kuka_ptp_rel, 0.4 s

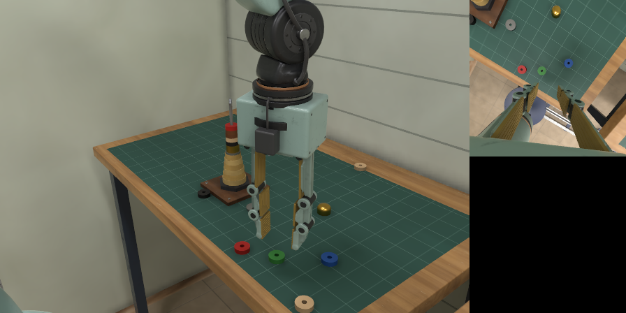R joints 97 17 136 3 27 -34, -18 -486 910, 3 -1 -100, -91 -41 -2, 54. Torso joints 8. Camera -501 -74 1343, 75 -50 -42, -57 -82 -4

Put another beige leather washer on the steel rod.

PTP_REL {A1 8.02, A2 3.53, A3 1.87, A4 0.01, A5 -5.43, A6 -8.02}
